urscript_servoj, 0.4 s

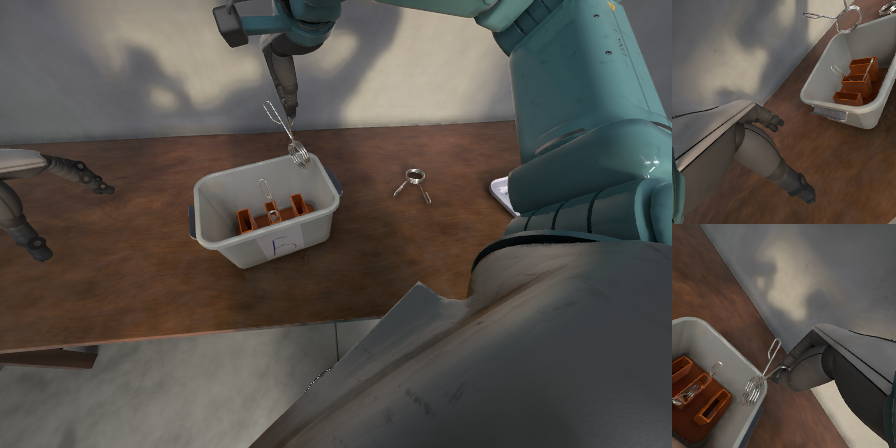R joints 128 55 -88 125 73 -95 81, 506 -231 303, 9 -2 -100, 97 -23 9, 0, tips 15 41 124, 17 51 125, 7 43 68. L joints 94 38 -61 102 77 -79 16, 565 111 236, 0 0 -100, -71 70 0, 96, tips 15 12 123, 21 -106 124, 4 -106 125. Torso joints 199. Base. Head -40 54. Camera 171 -47 492, 44 -38 -81, -65 -76 0
servoj([2.2324, 0.9531, -1.5316, 2.1885, 1.2695, -1.6581, 1.4116]) # right
rq_move(255) # right
set_thumb([0.015, 0.041, 0.124]) # right
set_index([0.017, 0.051, 0.125]) # right
set_middle([0.007, 0.043, 0.068]) # right
servoj([1.6381, 0.6597, -1.0651, 1.7771, 1.3394, -1.3714, 0.2759]) # left
rq_move(0) # left
set_thumb([0.015, 0.012, 0.123]) # left
set_index([0.021, -0.106, 0.124]) # left
set_middle([0.004, -0.106, 0.125]) # left
set_torso([0.199])
set_base([0.000, 0.000, 0.0000])
set_head([-0.7056, 0.9471])

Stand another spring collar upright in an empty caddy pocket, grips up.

servoj([2.3182, 0.5237, -1.6531, 2.0021, 1.3236, -1.7748, 1.8393]) # right
set_thumb([0.015, 0.045, 0.123]) # right
set_index([0.017, 0.047, 0.124]) # right
servoj([1.6373, 0.6614, -1.0644, 1.7799, 1.3397, -1.3708, 0.2770]) # left
set_base([0.000, 0.000, -0.0001])
